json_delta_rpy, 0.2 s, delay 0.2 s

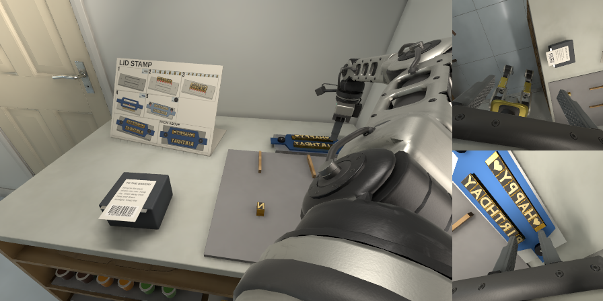R 133 -774 925, -1 0 -100, 11 -99 0, 36. L 402 -42 1276, 0 0 -100, 0 -100 0, 110. Base. Head -55 35. Camera 91 -72 1278, 47 -67 -58, -82 -58 0

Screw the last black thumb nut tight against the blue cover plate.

{"right": {"position": {"x": 25.0, "y": 12.3, "z": 0.0}, "rotation": {"roll": -0.2, "pitch": 0.3, "yaw": 18.5}}}
